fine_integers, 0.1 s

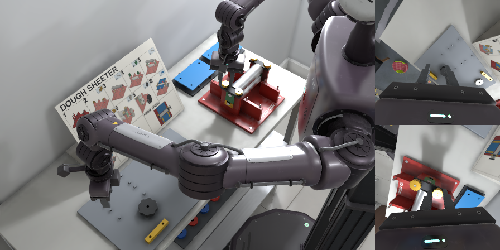R 361 -302 143, 0 0 -100, 100 -2 0, 26. L 626 235 186, 0 0 -100, 19 -98 0, 36. Base. Camera 307 768 1206, 11 -62 -77, -98 -17 0
36101,-30177,14251,22384,22015,-4,2575,62599,23515,18582,-31242,-3036,-26,3628,0,0,0

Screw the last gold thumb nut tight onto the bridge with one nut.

36123,-30253,14267,26105,17460,-18,0,62591,23512,18590,-31254,-3038,-25,3628,5,16,3
